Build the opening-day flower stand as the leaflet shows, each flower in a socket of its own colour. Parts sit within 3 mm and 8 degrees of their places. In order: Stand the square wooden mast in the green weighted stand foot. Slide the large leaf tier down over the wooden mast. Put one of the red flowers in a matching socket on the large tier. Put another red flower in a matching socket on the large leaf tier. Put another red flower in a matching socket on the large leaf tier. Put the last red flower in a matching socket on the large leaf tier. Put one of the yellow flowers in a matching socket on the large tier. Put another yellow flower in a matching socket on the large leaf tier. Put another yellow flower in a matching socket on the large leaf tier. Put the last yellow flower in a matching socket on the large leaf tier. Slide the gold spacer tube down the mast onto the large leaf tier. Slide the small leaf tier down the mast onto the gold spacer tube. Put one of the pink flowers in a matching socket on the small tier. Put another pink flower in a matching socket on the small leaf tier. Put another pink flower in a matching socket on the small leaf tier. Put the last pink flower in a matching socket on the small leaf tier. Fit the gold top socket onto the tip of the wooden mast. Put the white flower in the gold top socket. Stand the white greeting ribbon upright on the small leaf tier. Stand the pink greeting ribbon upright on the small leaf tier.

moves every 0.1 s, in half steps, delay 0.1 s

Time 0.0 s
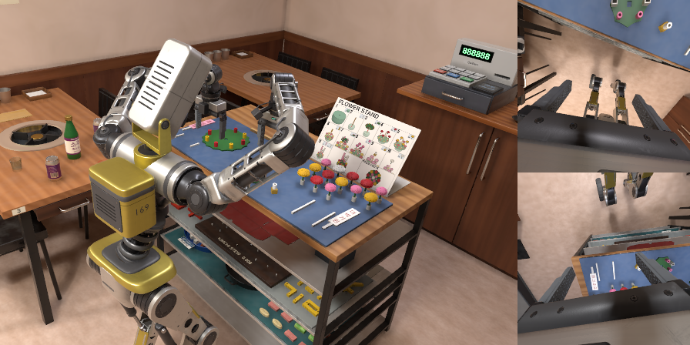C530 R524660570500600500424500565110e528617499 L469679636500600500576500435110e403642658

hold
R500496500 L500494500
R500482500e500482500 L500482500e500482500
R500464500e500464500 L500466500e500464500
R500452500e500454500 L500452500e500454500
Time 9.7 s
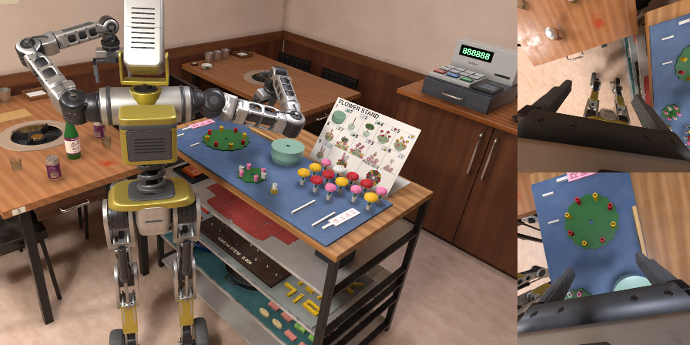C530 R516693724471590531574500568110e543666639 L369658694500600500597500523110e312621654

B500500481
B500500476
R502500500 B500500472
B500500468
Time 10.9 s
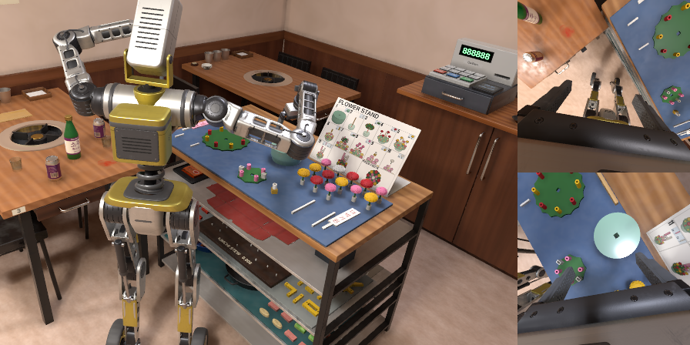C530 R549693685483590539592500539110e547667599 L401658706500600500599500490110e332621685

B500500433
B500500430
B500500427
B500500424
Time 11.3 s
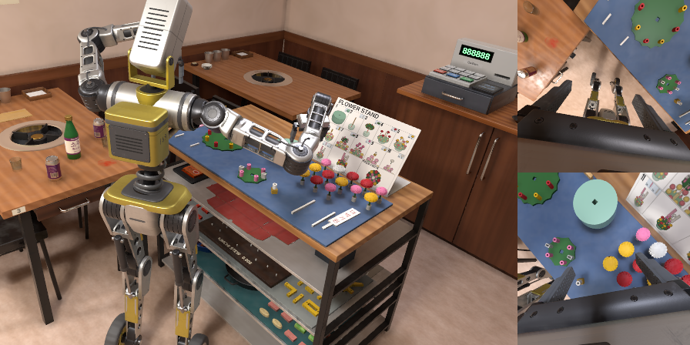C530 R562693657492590542598500519110e543667574 L422658708500600500595500470110e350621700

B500500422
B500500420
B500500418
R500500500498500500500 B500500416
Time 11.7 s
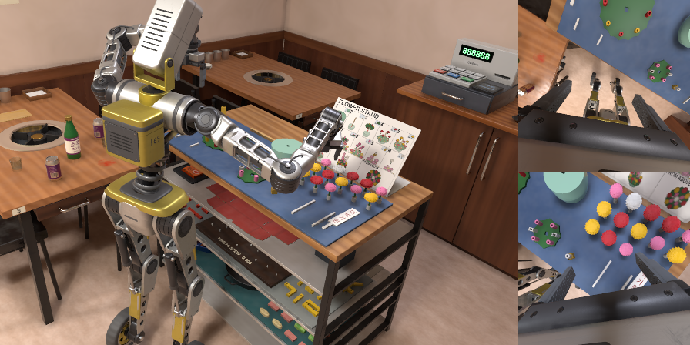C530 R570693623502590543600500496110e532667547 L445658704500600500586500449110e373621714

B500500415
B500500413
R500502498 L500500498 B500500412
B500500412
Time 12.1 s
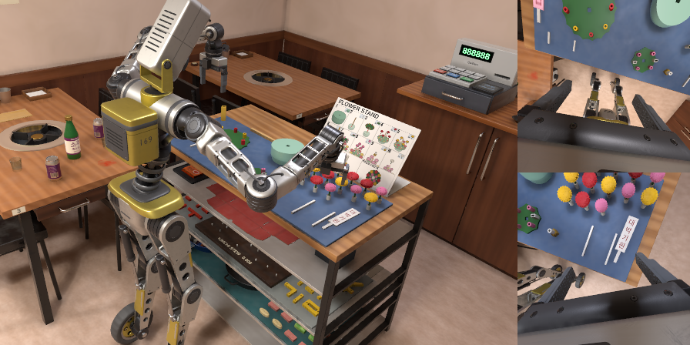C530 R570693584512591540596500471110e513666521 L469658695500600500570500429110e401621722

B500500412
B500500411
B500500411
B500500412
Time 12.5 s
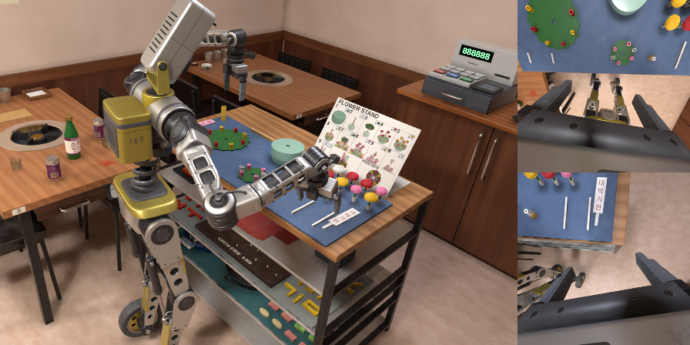C530 R558693545522591536585500447110e488667499 L490658678500600500549500413110e432621723

B500500412
B500500413
B500500414
B500500415
